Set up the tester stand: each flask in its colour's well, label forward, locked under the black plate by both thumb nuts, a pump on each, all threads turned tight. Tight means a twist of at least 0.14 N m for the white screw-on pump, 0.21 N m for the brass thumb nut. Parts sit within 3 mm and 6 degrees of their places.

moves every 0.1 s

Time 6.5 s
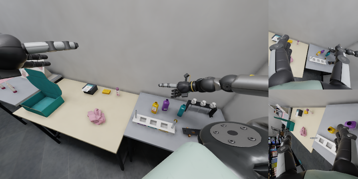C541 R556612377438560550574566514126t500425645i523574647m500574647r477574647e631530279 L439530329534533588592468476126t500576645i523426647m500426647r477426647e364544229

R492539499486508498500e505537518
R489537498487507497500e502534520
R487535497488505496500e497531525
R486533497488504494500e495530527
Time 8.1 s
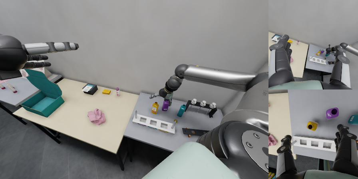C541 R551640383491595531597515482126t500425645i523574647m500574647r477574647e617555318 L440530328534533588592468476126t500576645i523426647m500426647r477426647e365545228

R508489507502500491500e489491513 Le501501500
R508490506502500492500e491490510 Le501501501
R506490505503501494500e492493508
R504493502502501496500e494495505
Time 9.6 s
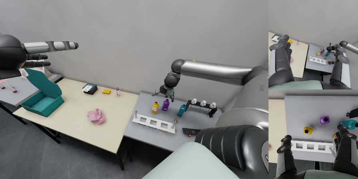C541 R555635386502594534598505481126t500425645i523574647m500574647r477574647e613551322 L440530328534533588592468476126t500576645i523426647m500426647r477426647e365544228

R501500500499514505500t500504500i500496500m500496500r500496500
R503501501498528510500t500507500i500493500m500493500r500493500
R505502502498541514500t500510500i500490500m500490500r500490500
R506503503498549516500t500510500i500490500m500490500r500490500
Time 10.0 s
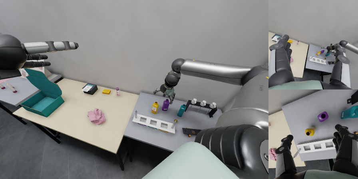C541 R556636387501595531582517445118t500431645i523566647m500566647r477566647e613551323 L440530328534533588592468476126t500576645i523426647m500426647r477426647e365544228

R506504503497552516500t500509500i500490500m500490500r500490500
R506503504497554515500t500507500i500490500m500490500r500490500
R506503504497554514500t500506500i500489500m500489500r500489500
R505503504497554514500t500506500i500489500m500489500r500489500e493496506
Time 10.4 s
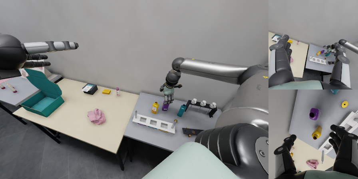C541 R559638389502597525513525404096t500440646i523554647m500554647r477554647e611551324 L440530328534533588592468476126t500576645i523426647m500426647r477426647e365544228

R506503504497555513500t500507499i500489499m500489499r500489499e494496506
R506503503497554512500t500508499i500490500m500490500r500490500e493496506
R506504502497554511500t500508499i500496500m500496500r500496500
R506503504497554510500t500509499i500497500m500497500r500497500
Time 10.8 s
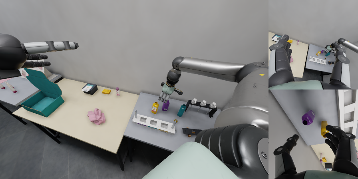C541 R561640391501598519435515426077t500448645i523543647m500543647r477543647e609550326 L440530328534533588592468476126t500576645i523426647m500426647r477426647e365544228

R506504503497555509500t500503500i500499500m500499500r500499500
R505503503497554509500t500507501i500494500m500494500r500494500
R506503503497555508500t500499500i500499500m500499500r500499500
R506503503496556507500t500503500
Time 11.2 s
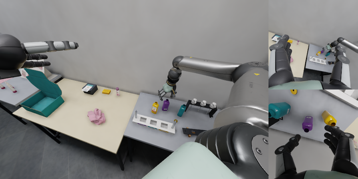C541 R564642393501599512400501499068t500454645i523539647m500539647r477539647e607551328 L440530328534533588592468476126t500576645i523426647m500426647r477426647e365544228

R506503504496556506500t500503500i500499500m500499500r500499500e489499509
R506503504497555505500t500515498i500493499m500493499r500493499e490497508
R506503504497556504500t500501500i500501500m500501500r500501500
R506503503496556503500t500501500i500502500m500502500r500502500
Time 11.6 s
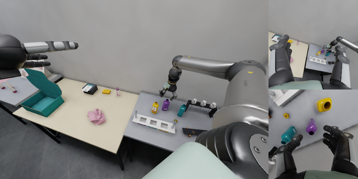C541 R567644395500600506433496574058t500461645i523537646m500537646r477537646e604550331 L440530328534533588592468476126t500576645i523426647m500426647r477426647e365544228

R505503502496552502500t500496500i500504500m500504500r500504500
R505503502497547501500i500502500m500502500r500502500
R504502502498536500500t500499500
R502501501499525500500
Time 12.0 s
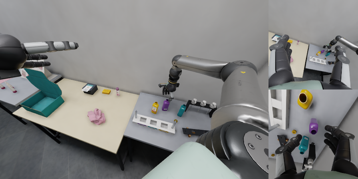C541 R569646396500600501490499600065t500458645i523540646m500540646r477540646e600552334 L440530328534533588592468476126t500576645i523426647m500426647r477426647e365544228

R501500499500513500500
R500498498500504500500
R500498498
hold
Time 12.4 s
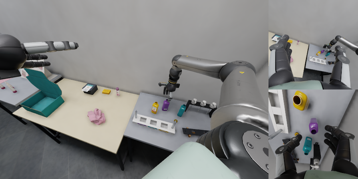C541 R570646397500600500507500600066t500457645i523540646m500540646r477540646e600552334 L440530328534533588592468476126t500576645i523426647m500426647r477426647e365544228

hold
R501509499500499500500t500504500i500496500m500496500r500496500
R501520499t500505500i500495500m500495500r500495500e494503505
R501525499t500505500i500495500m500495500r500495500e492504506
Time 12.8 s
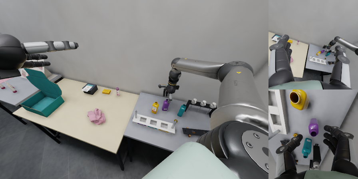C541 R570652397500600500506500600059t500460645i523537646m500537646r477537646e599553335 L440530328534533588592468476126t500576645i523426647m500426647r477426647e365544228

R501525499501499500500i500498500m500498500r500498500
R501526498t500511498i500495499m500495499r500495499
R500525498t500502500i500497500m500497500r500497500
R499521498t500504500i500494500m500494500r500494500
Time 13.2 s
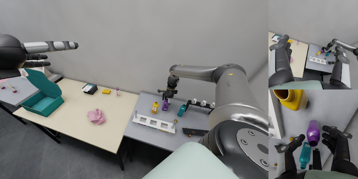C541 R571662397500600500506500600049t500466644i523534646m500534646r477534646e597557336 L440530328534533588592468476126t500576645i523426647m500426647r477426647e365544228

R500515499t500505501i500493501m500493501r500493501
R500507499t500509500i500490500m500490500r500490500
Rt500504500i500495500m500495500r500495500
Rt500505500i500495500m500495500r500495500
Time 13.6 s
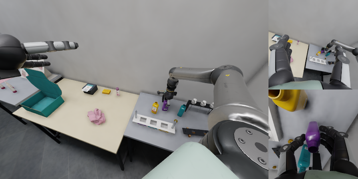C541 R571667397500600500506500600038t500471645i523525647m500526647r477525647e596558337 L440530328534533588592468476126t500576645i523426647m500426647r477426647e365544228

Rt500506499i500497499m500496499r500497499
Rt500517495i500492498m500490498r500492498
Rt500527489i500488496m500485495r500487496
R500496499t500522492i500491498m500486496r500489497
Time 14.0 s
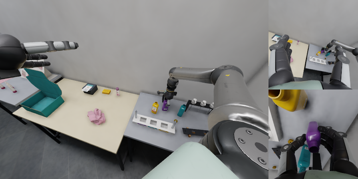C541 R571667397500600500506500600034t500474644i523521646m500526647r477524646e596558337 L440530328534533588592468476126t500576645i523426647m500426647r477426647e365544228

R499482498500498500500t500520493m500485496r500488497
R497466498501496501500t500517494i500493498m500486496r500489497
R494450497503490501500t500516495
R490442495505484501500t500515496i500494499m500487497r500490498
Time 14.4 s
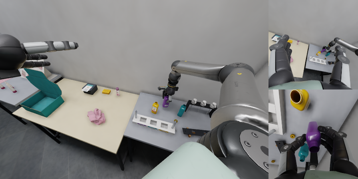C541 R569651396499600503494496600034t500474644i523521646m500526647r477524646e600554333 L440530328534533588592468476126t500576645i523426647m500426647r477426647e365544228

R485440495506481501500t500514496i500495499r500491498
R480443494506479501500t500514496m500488497e508486492
R468451492507477501500t500513496i500496499m500489497r500492498e503485496
R456463489507476500500t500512496i500497499m500490497r500493498e497490502
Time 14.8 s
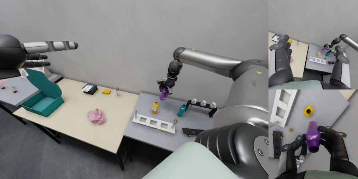C541 R557629394495599513463486592034t500474645i523521646m500526647r477523647e606548329 L439530328534533588592468476126t500576645i523426647m500426647r477426647e364544228

R447474487507476499500t500512497e490492508
R443483486507477499500t500511497r500494498e483492513
R441490486507479499500e480491515
R441495485508480498500m500491498e476491517
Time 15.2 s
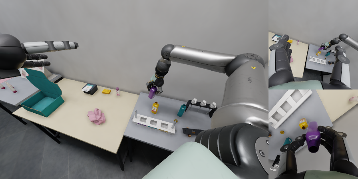C541 R533622389491597522435478572035t500473645i523521646m500526647r477523646e601545333 L440530328534533588592468476126t500576645i523426647m500426647r477426647e365544228

R440497484508481498500e471492519
R441498485507482498500e466492520
R445499486507483498500e463492519
R450499488507484498500e465493516
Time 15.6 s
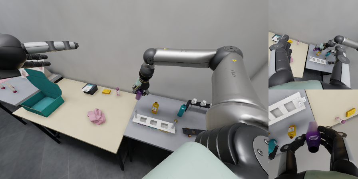C541 R508622384488595530417474549035t500473645i523521646m500526647r477524646e587541341 L440530328534533588592468477126t500576645i523426647m500426647r477426647e365544228

R464500490505488498500e471496512
R477501492503491499500e479499508
R489500495502495500500e489500504
Re497499501
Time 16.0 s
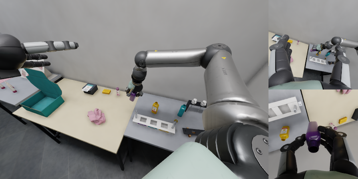C541 R500623381487594532412474539035t500473645i523521646m500526647r477524646e579540344 L440530328534533588592468476126t500576645i523426647m500426647r477426647e365544228

hold
hold
hold
hold
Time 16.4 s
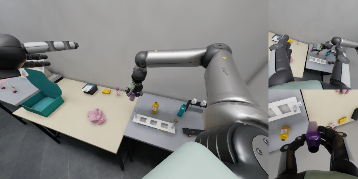C541 R499623381486594532412474539035t500473645i523521646m500526647r477524646e579540344 L440530328534533588592468476126t500576645i523426647m500426647r477426647e365544228

B500500497
B499501488
B498502475
B497502463
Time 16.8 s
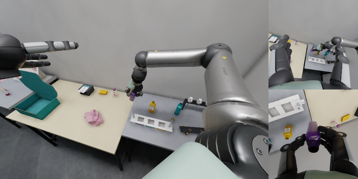C541 R500623381486594532412474539035t500473645i523521646m500526647r477524646e579540344 L440530328534533588592467476126t500576645i523426647m500426647r477426647e365544228

B497502451
B496503442
B495504434
B495505428
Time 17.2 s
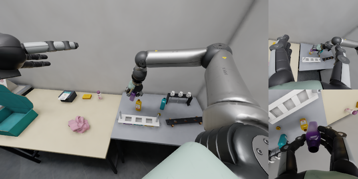C541 R500623381486594532412474539035t500473645i523521646m500526647r477524646e579540344 L440530328534533588592468476126t500576645i523426647m500426647r477426647e365544228

B495505425
B495504425
B495504426
B495504432
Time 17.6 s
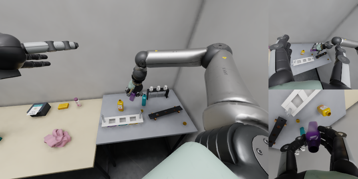C541 R499623381486594532412474539035t500473645i523521646m500526647r477524646e576540346 L440530328534533588592468476126t500576645i523426647m500426647r477426647e365544225

B495504437
B496503447
R499498498 B497503455
B498502469
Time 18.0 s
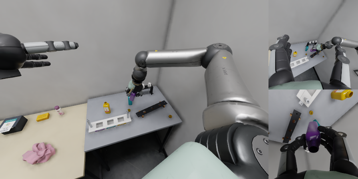C541 R499623382486594532412473539035t500473645i523521646m500526647r477524646e577540345 L440530328534533588592468476126t500576645i523426647m500426647r477426647e364544227

B499501481
hold
hold
hold
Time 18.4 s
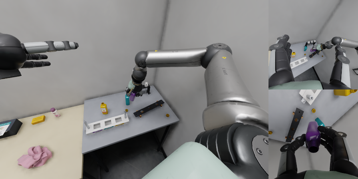C541 R499623382486594532412474539035t500473645i523521646m500526647r477524646e579540344 L440530328534533588592468476126t500576645i523426647m500426647r477426647e365544228

hold
hold
hold
hold
hold
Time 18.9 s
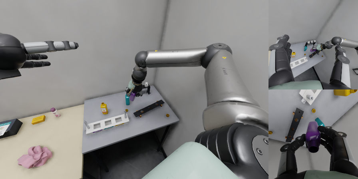C541 R499623382486594532412474539035t500473645i523521646m500526647r477524646e579540344 L440530328534533588592468476126t500576645i523426647m500426647r477426647e365544228

R486504492502488497500
R471509485503474493500
R459511480504464491500
R451512477506457490500e457498510
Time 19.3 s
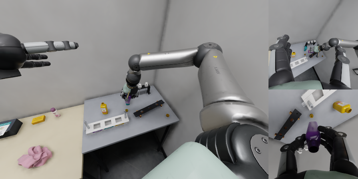C541 R491626378484594531403479514035t500473645i523521646m500526647r477524646e570540347 L440530328534533588592468476126t500576645i523426647m500426647r477426647e365544228

R447512474507454490500e452496508
R445512473507453490500e449498506
R448513474507454490500e449501503
R449514475506454489500e445500499
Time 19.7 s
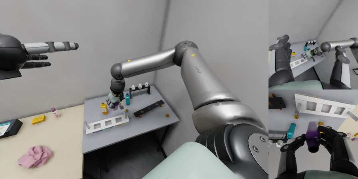C541 R465633366479594527420499440035t500473645i523521646m500526647r477524646e549539350 L440530328534533588592468476126t500576645i523426647m500426647r477426647e365544228

R449517476504453487500e441502495
R449520476502452486500e433503489
R453522478498455485500e432505483
R458524481495458484500m500490497r500495499e430510476
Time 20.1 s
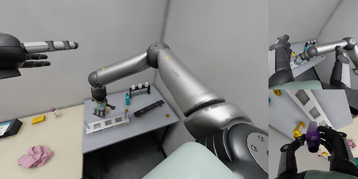C541 R445641357483597517472512405035t500473645i523521646m500526647r477524646e521540345 L440530328534533588592468476126t500576645i523426647m500426647r477426647e365544228

R463524483493461486500e431515470
R469522485492467488500
R481519490495478493500
R492516495498489497500
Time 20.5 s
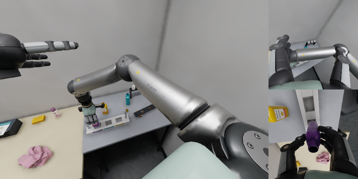C541 R430653350499600501529501404035t500473645i523521646m500526647r477524647e496547333 L440530328534533588592467476126t500576645i523426647m500426647r477426647e366544228

R500509499
R502502500
R502498500500500501500
hold
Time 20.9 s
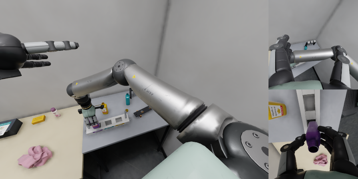C541 R429656350500600500532500405035t500473645i523521646m500526647r477524647e494549331 L440530328534533588592468476126t500576645i523426647m500426647r477426647e366544228

hold
hold
hold
R502499500
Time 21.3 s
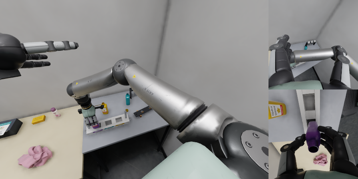C541 R429655350500600500532500405035t500473645i523521646m500526647r477524647e494549331 L440530328534533588592467476126t500576645i523426647m500426647r477426647e366544228

hold
R502499500
R502500502499501500500
R503502504
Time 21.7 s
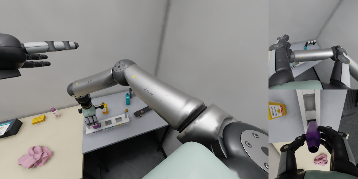C541 R429656351500600499532499405035t500473645i523521646m500526647r477524647e494549331 L440530328534533588592467476126t500576645i523426647m500426647r477426647e366544228

R503504505499501501500
R503504505499501501500
R503504503
R502504500
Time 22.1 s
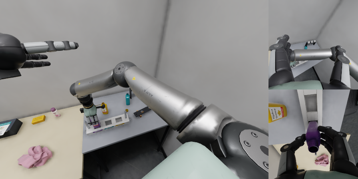C541 R429658352499600498531498405035t500473645i523521646m500526647r477524647e494551331 L440530328534533588592467476126t500576645i523426647m500426647r477426647e366544228

R502504499
R502503499
R502502499
hold
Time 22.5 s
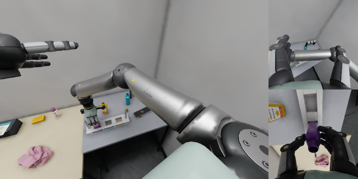C541 R429660352499600498531499405035t500473645i523521646m500526647r477524647e494553331 L440530328534533588592467476126t500576645i523426647m500426647r477426647e366544228

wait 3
R502498500
R503498501
hold
R503499500
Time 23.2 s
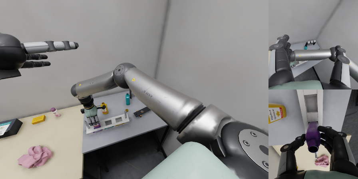C541 R430660353499600498531499405035t500473645i523521646m500526647r477524647e494553331 L440530328534533588592467476126t500576645i523426647m500426647r477426647e366544228

hold
hold
R502504499
R502509499t500509498i500498499m500492498r500496499
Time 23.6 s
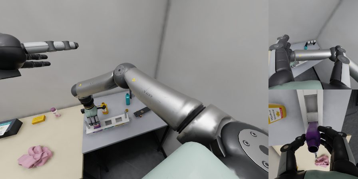C541 R430660353499600498531499405035t500473645i523521646m500526647r477524646e494553331 L440530328534533588592467476126t500576645i523426647m500426647r477426647e366544228

R501511499t500503500i500499500m500497500r500499500
R501509500t500499500i500501500m500501500r500501500
R502505499
Ri500501500m500501500r500501500
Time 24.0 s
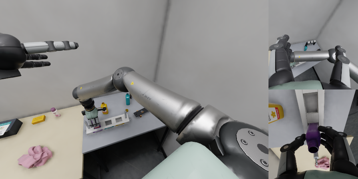C541 R430665353499600498531499405038t500472645i523522646m500527647r477525647e493557331 L440530328534533588592467476126t500576645i523426647m500426647r477426647e366544228

Rt500499500i500501500m500501500r500501500
R502500500t500497500i500503500m500503500r500503500
Rt500492500i500509501m500507500r500508500
Rt500491500i500511501m500508500r500511500
